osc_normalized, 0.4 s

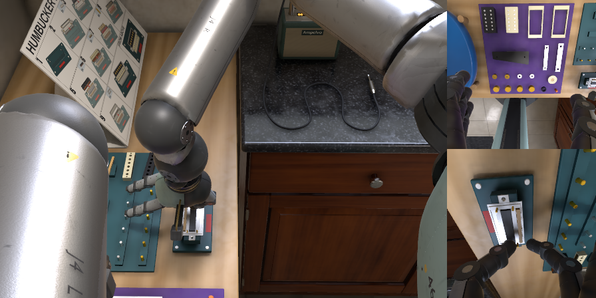R 434 -344 44, 8 -30 -95, 99 10 5, 13, tips 0 -16 145, 23 100 132, 0 14 147, -23 102 130. L 485 -28 256, 0 0 -100, 0 -100 0, 126, tips 0 76 145, 23 -74 147, 0 -74 147, -23 -74 147. Base. Camera 311 150 769, 7 -66 -75, -100 -10 0

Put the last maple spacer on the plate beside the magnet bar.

[-0.001, 0.000, 0.063, 0.000, 0.000, 0.000, 0.80, 0.000, 0.000, 0.000, 0.000, 0.000, 0.000, 0.000, 0.000, 0.000, 0.000, 0.000, 0.000, 0.000, 0.000, 0.000, 0.000, 0.000, 0.000, -1.00, 0.000, 0.000, 0.000, 0.000, 0.000, 0.000, 0.000, 0.000, 0.000, 0.000, 0.000, 0.000, 0.000, 0.000, 0.000]
